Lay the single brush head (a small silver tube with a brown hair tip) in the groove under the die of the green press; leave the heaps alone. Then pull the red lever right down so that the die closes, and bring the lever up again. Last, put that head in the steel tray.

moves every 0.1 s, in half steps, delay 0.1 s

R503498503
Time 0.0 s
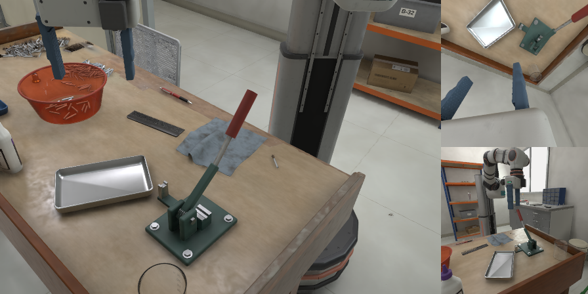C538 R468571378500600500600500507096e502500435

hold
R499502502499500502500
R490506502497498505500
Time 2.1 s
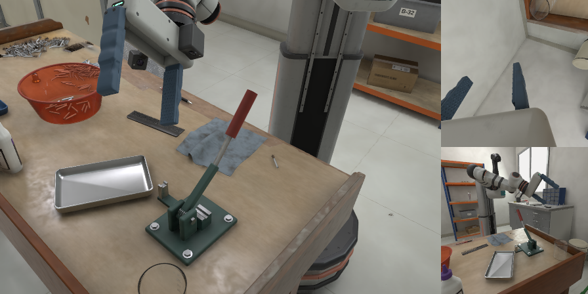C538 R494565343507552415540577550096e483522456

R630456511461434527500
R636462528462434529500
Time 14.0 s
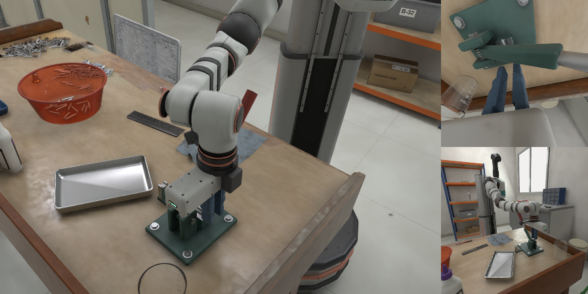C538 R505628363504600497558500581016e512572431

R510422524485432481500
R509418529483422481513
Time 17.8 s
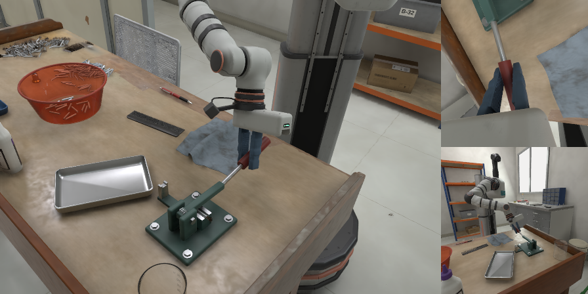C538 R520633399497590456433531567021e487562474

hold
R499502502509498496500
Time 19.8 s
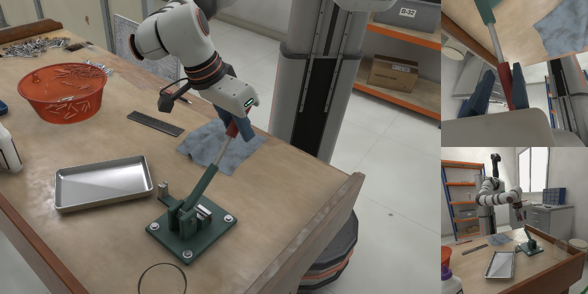C538 R513604392541591507444519581043e491564453

hold
R490482502
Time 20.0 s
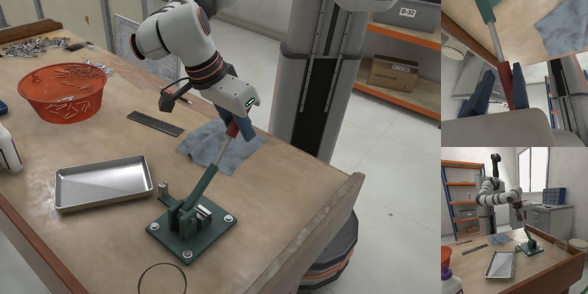C538 R513604392541591507444519581043e491564453

R481464504
R478466503500500502500
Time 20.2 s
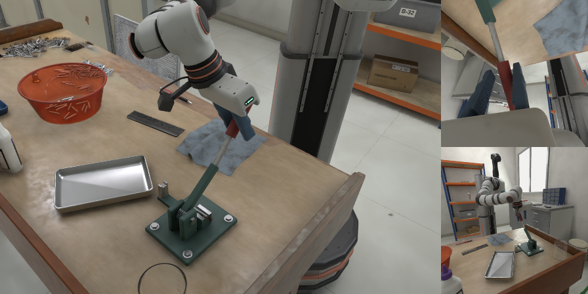C538 R511601392541591507445519581043e490561453

R479480499499504506500
R479504482499516515500
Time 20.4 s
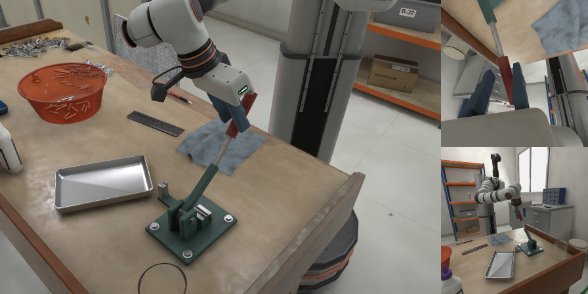C538 R509598392540591507445519581043e489560453

R477528464501528522496
R478542439505550523500
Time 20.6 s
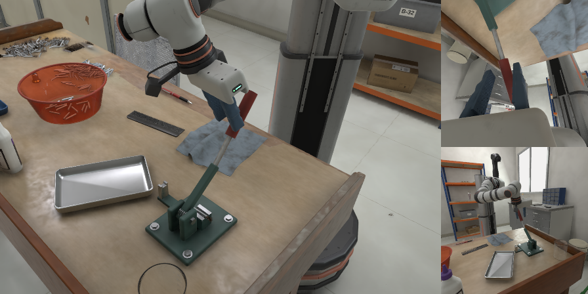C538 R507598391536593504448516584043e489560453

R480548422507570521487
R490548420510580518500
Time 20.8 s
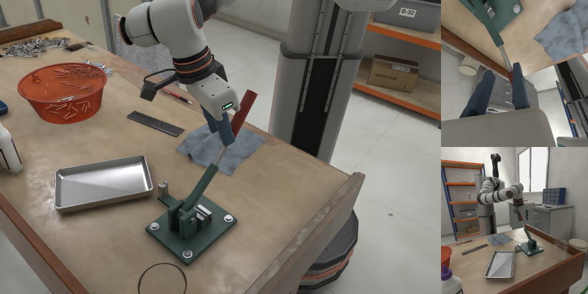C538 R503604382527596500469509595034e495565445

R502548428514582515490
R511554440512580516500
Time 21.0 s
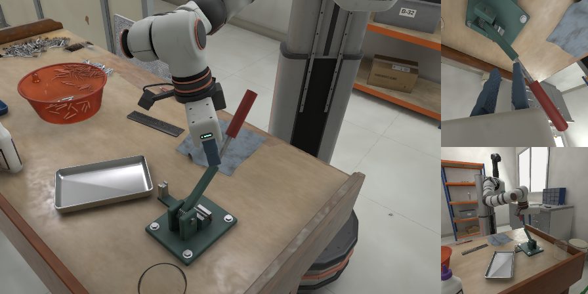C538 R502610374521598497499503600025e501567438

R516562453511574520497
R511566469507566521500
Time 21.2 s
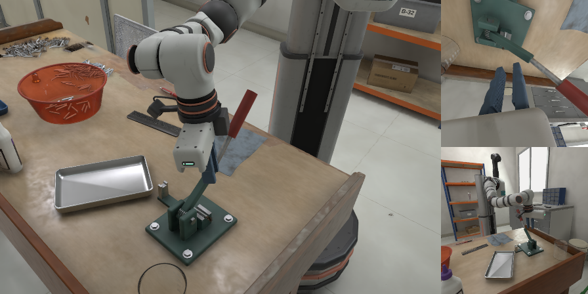C538 R503616368514599497529498596016e507569433

R506562480505556521500
R502546491506542515500
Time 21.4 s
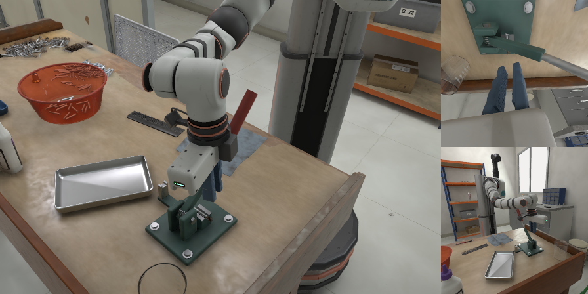C538 R504622365508600498546498589016e509570432

R503530495504530509500
R504516499501516506500
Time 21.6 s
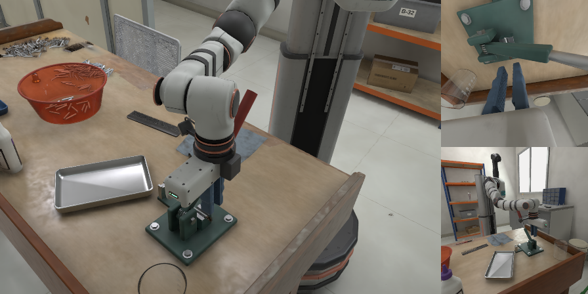C538 R504628364502600500563499578016e513571429

hold
hold
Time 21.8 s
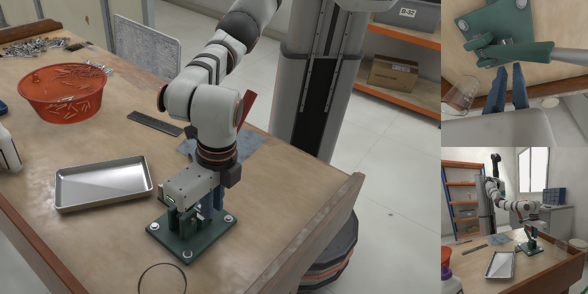C538 R504630363500600500566499575016e513571429

hold
R500512500
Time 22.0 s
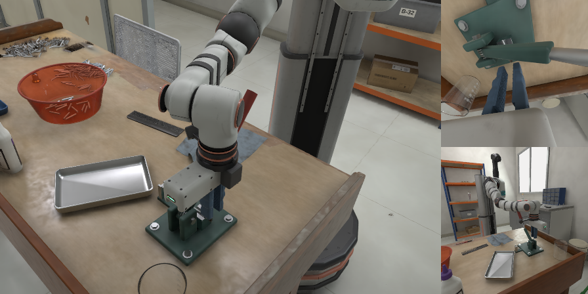C538 R504629363500600500566500575016e513571429

R502526500
R502526500
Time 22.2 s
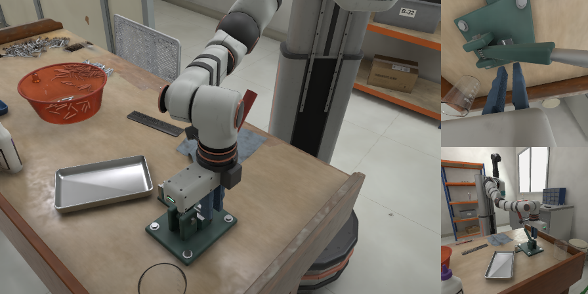C538 R504631363500600500566500575016e514571429

R502522500
R502516501
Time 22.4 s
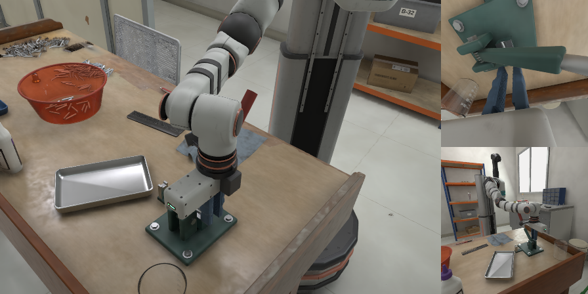C538 R504635363500600500566500575016e515571428

R500512502498500500500
hold
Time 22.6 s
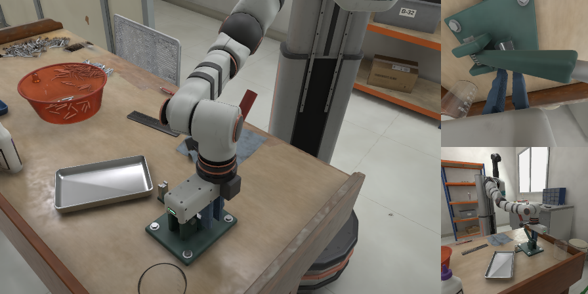C538 R504636363500600500566500575016e515571428

R500500500
R500498500
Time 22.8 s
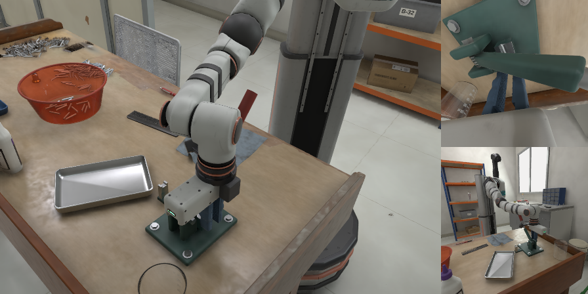C538 R504637363500600500566500575016e515571428

R500498500500500500484
hold
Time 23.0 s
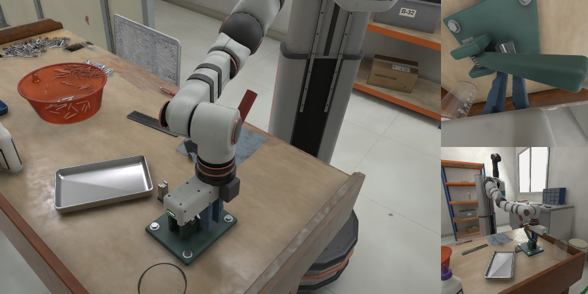C538 R504637363500600500566500575016e515571428

hold
hold
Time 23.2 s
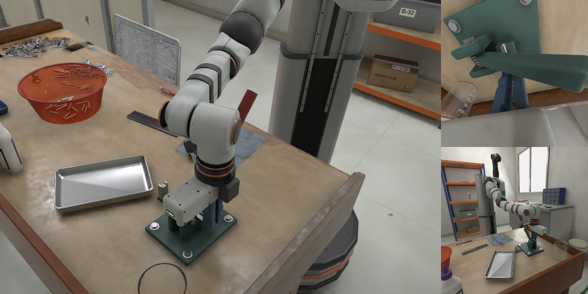C538 R504637362500600500566500575004e515570428

hold
hold
R511484493
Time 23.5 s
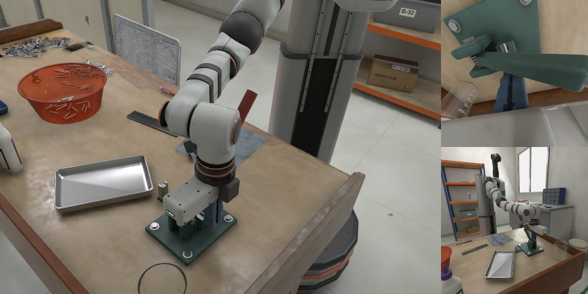C538 R504637362500600500566500575004e515570428

R519470485
R522462481498500500500
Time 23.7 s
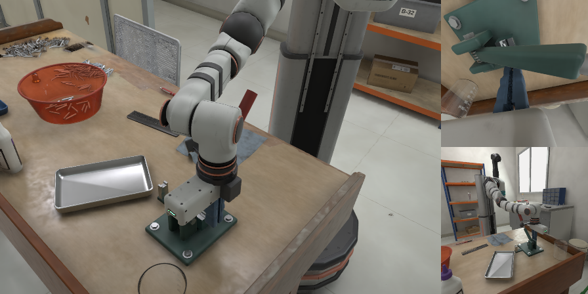C538 R506634361500600500566500575004e516570426

R519460477498500499500
R506458480497502497500
